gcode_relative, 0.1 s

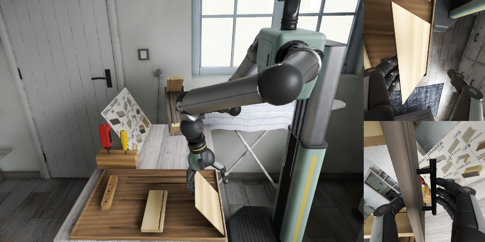R 523 -84 228, 98 19 -4, 12 -79 -60, 47, tips 0 -34 145, 23 31 146, 0 31 146, -23 31 147. L 395 399 149, -25 0 -97, -97 -1 25, 99, tips 0 60 145, 23 -57 146, 0 -57 147, -23 -58 147. Base. Camera 453 1106 725, 4 -91 -42, -100 -4 -2

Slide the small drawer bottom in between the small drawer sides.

T1 G91 G1 X0.0 Y0.0 Z0.0 A0.0 B0.0 C0.0 S32.5
T2 G91 G1 X0.0 Y0.0 Z0.0 A0.0 B0.0 C0.0 S99.2
